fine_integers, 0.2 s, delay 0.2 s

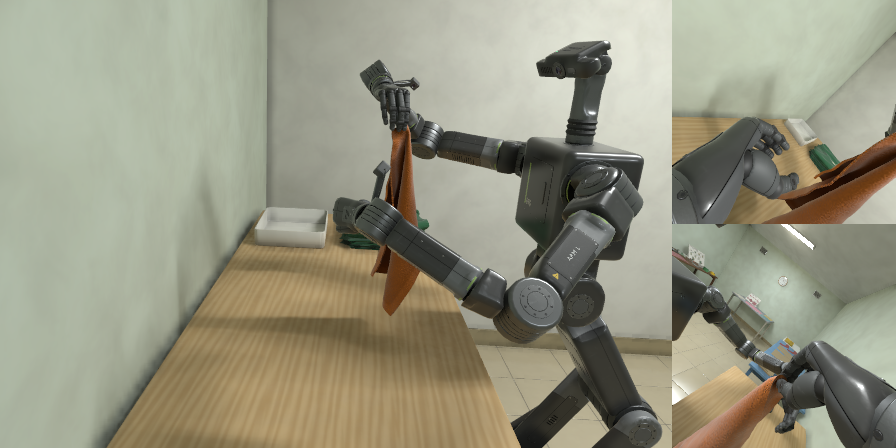R 415 -31 552, -13 48 -87, -23 83 50, 0, tips 16 48 121, 16 60 125, 4 55 124, -12 53 122, -28 55 109. L 502 106 375, -36 -90 -26, -93 37 0, 36, tips 15 -21 125, 21 -72 125, 4 -72 125, -12 -73 122, -27 -75 110. Base. Camera 535 1233 678, 2 -96 -29, -100 -4 5
41496,-3071,55196,3969,-29423,-7915,0,1620,4817,12061,1636,5960,12512,415,5538,12400,-1230,5320,12165,-2764,5456,10948,50244,10610,37495,10750,-15855,8267,3635,1532,-2090,12457,2078,-7208,12540,407,-7243,12516,-1231,-7314,12167,-2724,-7500,10960,0,0,0

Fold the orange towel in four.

41499,-3059,55210,3972,-29418,-7909,0,2018,7382,10548,1942,3802,11613,413,4868,12014,-1231,5314,12166,-2757,5452,10949,50249,10624,37492,10749,-15853,8268,3662,1525,-2115,12456,2083,-7268,12544,405,-7235,12519,-1236,-7351,12169,-2718,-7496,10962,1,10,0
